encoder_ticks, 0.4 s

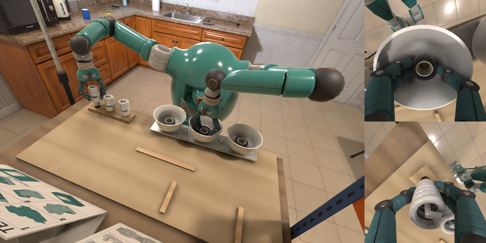R joints 114 131 -90 124 106 -88 -124, 298 -481 970, 0 1 -100, -76 64 1, 33, tips 0 -25 145, 12 25 146, -12 25 146. L joints 130 55 -86 131 -71 77 164, 322 60 958, 0 2 -100, 46 89 2, 45, tips 0 31 145, 12 -32 146, -12 -31 146. Torso joints 417. Base. Camera 878 64 1462, -74 -14 -65, -26 96 9
3344,3544,1021,3460,3256,1050,641,33,0,-25,145,12,25,146,-12,25,146,3527,2672,1066,3539,1235,2922,3909,45,0,31,145,12,-32,146,-12,-31,146,417,0,0,2048

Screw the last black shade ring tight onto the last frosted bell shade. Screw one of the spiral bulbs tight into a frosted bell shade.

3345,3546,1024,3460,3258,1047,641,18,0,-5,138,12,10,142,-12,10,142,3496,2668,1105,3537,1227,2955,3497,31,0,16,141,12,-19,144,-12,-19,144,416,0,0,2048
